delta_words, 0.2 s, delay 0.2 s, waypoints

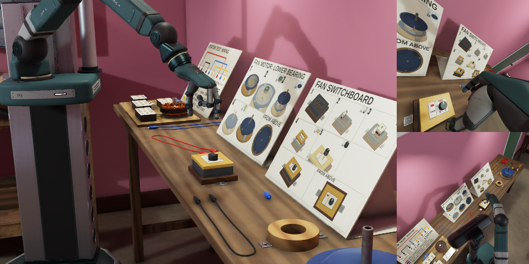R 5 330 1483, 1 100 -1, 81 -2 -58, 47, tips 15 4 124, 15 89 125, 6 44 74. Base. Camera 509, -1 25 97, 100 3 0

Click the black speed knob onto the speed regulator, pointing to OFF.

done
